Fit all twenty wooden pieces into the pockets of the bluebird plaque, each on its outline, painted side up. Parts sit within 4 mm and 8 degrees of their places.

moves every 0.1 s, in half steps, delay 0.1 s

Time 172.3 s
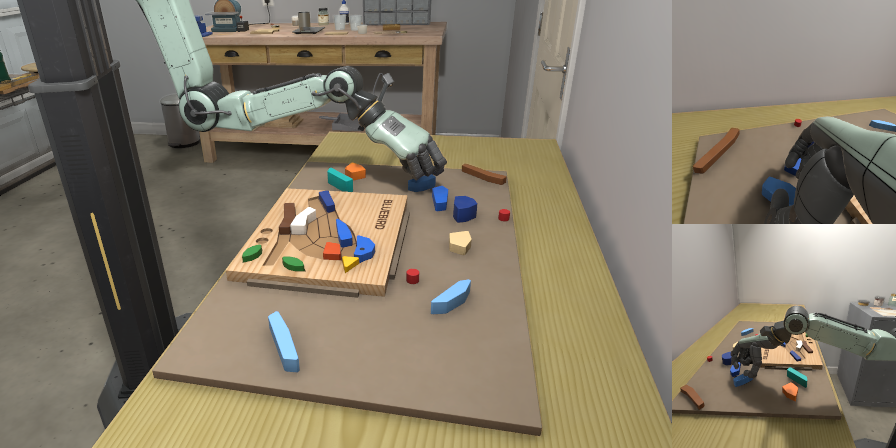C528 R545613523539589524559496419020t522529628i523583630m508553590r487549580e421580555

R498508501
R499516503502502499500
R501520502
R500520500500500500500
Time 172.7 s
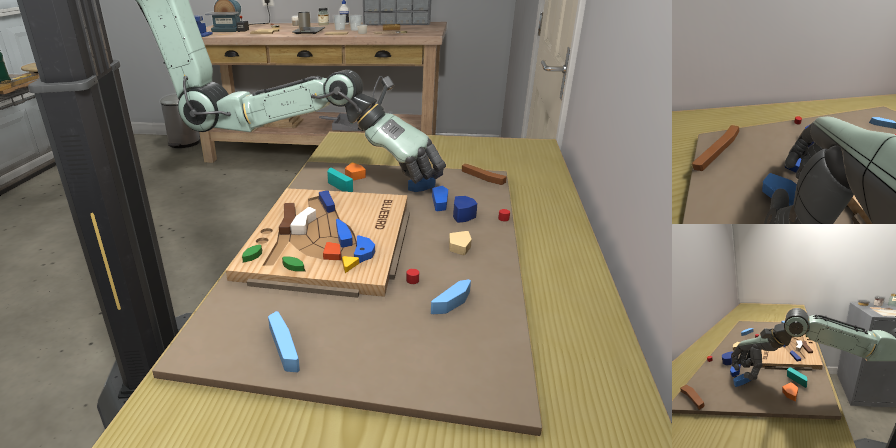C528 R545616524539589524558497419020t522529628i523583630m508553590r487549580e420580555

R500518500
R500510500
hold
hold
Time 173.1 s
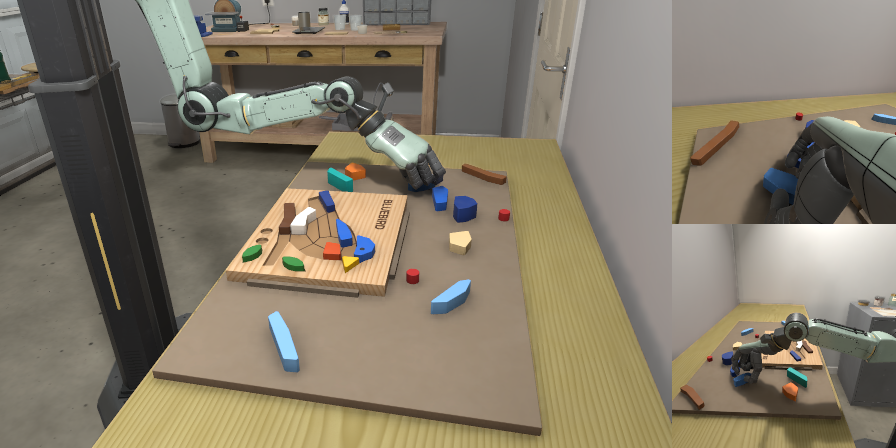C528 R545619524539589524558497419020t522529628i523583630m508553590r487549580e420580556

R500500500
hold
Rt500501500i500498500
Rt500505500i501495500
hold
Ri501495500
Rt500502500i500495500
Rt500502500i500495500
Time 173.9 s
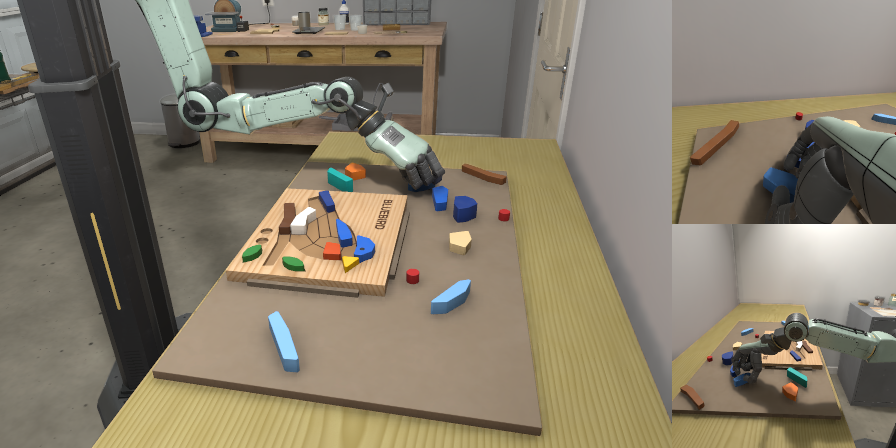C528 R545619524539589524558497419013t522533628i524578630m508553590r487549580e420580556

Rt500502500i500495500
Rt500499500i500499500
Rt500501499i500498499m500500499r500500499
Rt500504498i501496497m500499496r500500496
Rt500505498i501495497
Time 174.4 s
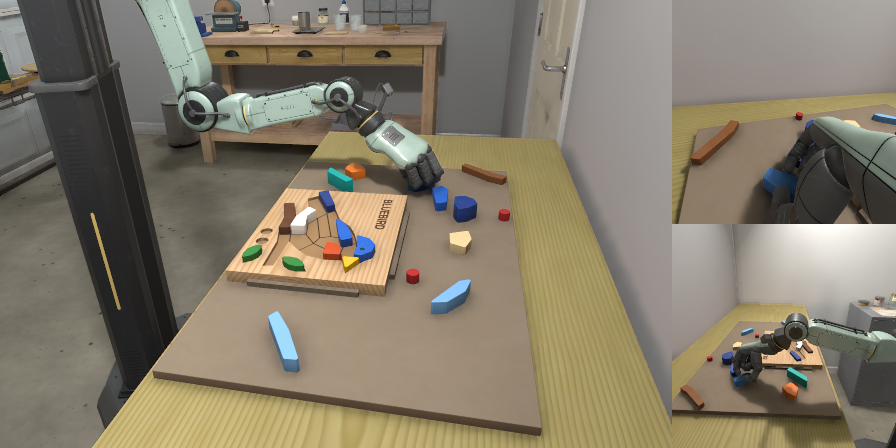C528 R545619524539589524558497419011t522534629i524575631m508553588r487549578e420580555

Rm500500496r500500496
Rt500505498i501493497m500500496r500500497
Rm500500496r500500497
Rm500500496r500501497
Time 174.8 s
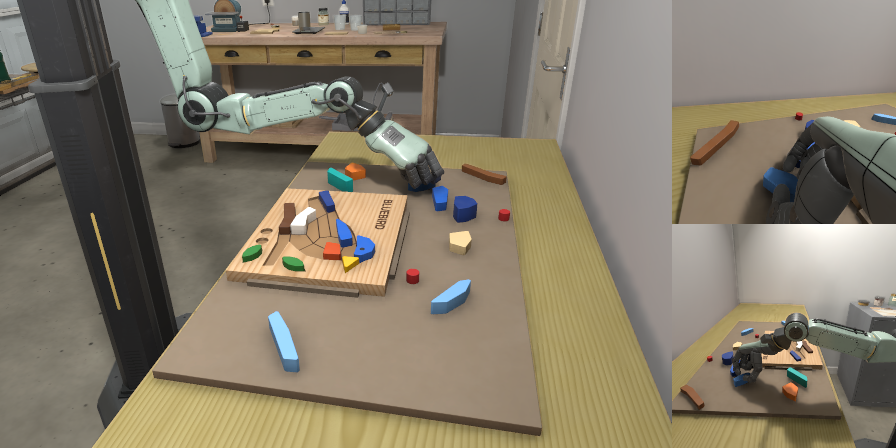C528 R545618524539589524558497419010t523535629i524575631m508552583r487549574e420580555

R500500500
R500492500m500500496r500501497
R500482500
R499468498500502500500m500500497r500501497
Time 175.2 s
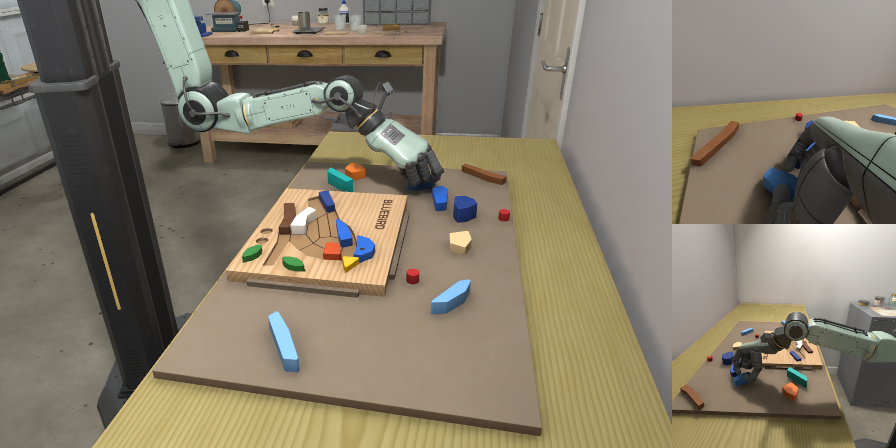C528 R545617524539589524558497419010t523535629i524575631m508552578r487550570e420580555

R496458495500504500500m500501498r500501497
R492458488500510500500
R488468481500516500500
R483482474501522502500
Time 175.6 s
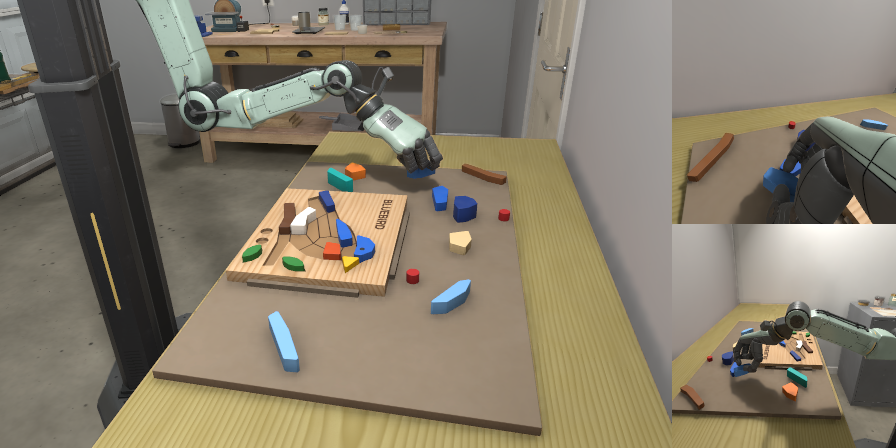C528 R544608521541589521552497415010t523535629i524575631m508553577r487551567e421580555

R476494466501530502500
R474500460500534500500
R474502458500536500500
R474500458500536500500
